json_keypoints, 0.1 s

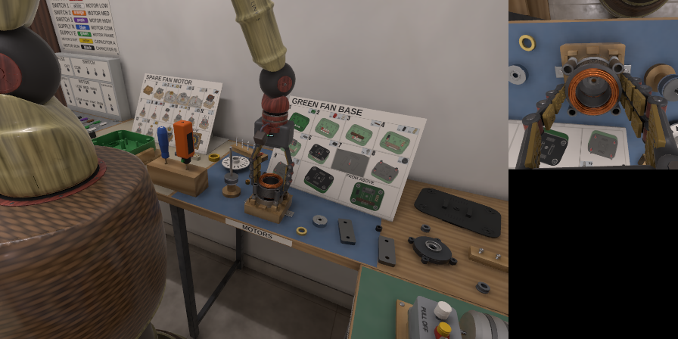R 383 -329 95, 5 1 -100, 9 100 1, 78. Base. Camera -242 -489 484, 83 28 -48, 33 -94 3
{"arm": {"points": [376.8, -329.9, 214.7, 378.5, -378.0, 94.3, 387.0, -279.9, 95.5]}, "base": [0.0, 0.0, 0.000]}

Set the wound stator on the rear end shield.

{"arm": {"points": [378.4, -329.6, 216.7, 380.4, -372.9, 96.3, 388.0, -284.4, 97.3]}}
